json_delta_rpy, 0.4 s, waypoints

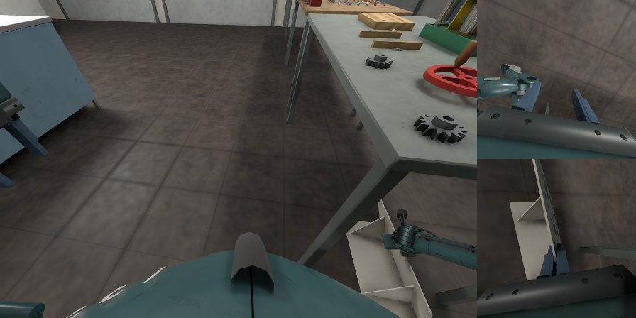R 394 -578 283, 28 -49 -82, -9 -87 49, 3. L 299 381 763, -1 1 -100, 100 2 -1, 60. Base. Head 3 46. Camera 111 4 989, 70 4 -72, 5 -100 0

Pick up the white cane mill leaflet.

{"right": {"position": {"x": -0.2, "y": -0.1, "z": 1.3}, "rotation": {"roll": -0.3, "pitch": 0.0, "yaw": 0.0}}, "left": {"position": {"x": -0.5, "y": 0.3, "z": 0.3}, "rotation": {"roll": 0.0, "pitch": -0.1, "yaw": 0.0}}, "base": {"forward": -76.1, "left": 3.6, "turn_left": 0.0}}
